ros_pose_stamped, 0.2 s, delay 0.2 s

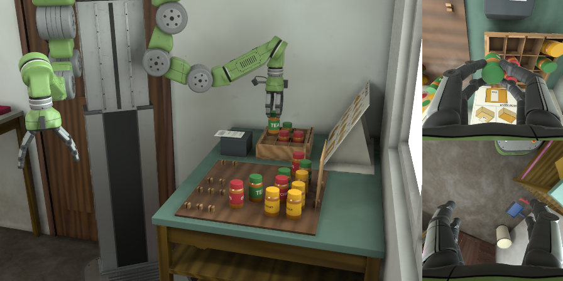R 461 -260 1021, 0 0 -100, 0 100 0, 126, tips 18 -74 147, 18 74 147, -18 74 147, -18 -74 147. L 165 572 987, 1 0 -100, -84 55 -1, 20, tips 19 18 145, 18 -18 146, -18 -16 145, -18 17 145. Base. Camera 1774 -181 1502, -90 28 -33, 30 95 -2
right_pose: {position: {x: 0.4614, y: -0.2599, z: 1.0214}, orientation: {x: 0.000, y: -1.000, z: 0.000, w: 0.000}}
right_gripper: {position: 0.1261}
right_thumb: {thumb_x: 0.0184, thumb_y: -0.0738, thumb_z: 0.1467}
right_index: {index_x: 0.0184, index_y: 0.0737, index_z: 0.1467}
right_middle: {middle_x: -0.0184, middle_y: 0.0737, middle_z: 0.1467}
right_ring: {ring_x: -0.0184, ring_y: -0.0737, ring_z: 0.1467}
left_pose: {position: {x: 0.1655, y: 0.5725, z: 0.9869}, orientation: {x: -0.475, y: 0.880, z: -0.004, w: 0.004}}
left_gripper: {position: 0.0199}
left_thumb: {thumb_x: 0.0191, thumb_y: 0.0180, thumb_z: 0.1453}
left_index: {index_x: 0.0184, index_y: -0.0178, index_z: 0.1455}
left_middle: {middle_x: -0.0184, middle_y: -0.0161, middle_z: 0.1452}
left_ring: {ring_x: -0.0184, ring_y: 0.0170, ring_z: 0.1450}
base: {forward: 0.0000, left: 0.0000, turn_left: 0.000}

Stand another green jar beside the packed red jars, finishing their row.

right_pose: {position: {x: 0.4616, y: -0.2599, z: 1.0214}, orientation: {x: 0.000, y: -1.000, z: 0.000, w: 0.000}}
left_pose: {position: {x: 0.0968, y: 0.5903, z: 0.9759}, orientation: {x: -0.475, y: 0.880, z: -0.001, w: 0.001}}
left_gripper: {position: 0.0050}
left_thumb: {thumb_x: 0.0180, thumb_y: 0.0080, thumb_z: 0.1411}
left_index: {index_x: 0.0184, index_y: -0.0013, index_z: 0.1389}
left_middle: {middle_x: -0.0184, middle_y: -0.0027, middle_z: 0.1394}
left_ring: {ring_x: -0.0184, ring_y: 0.0024, ring_z: 0.1392}
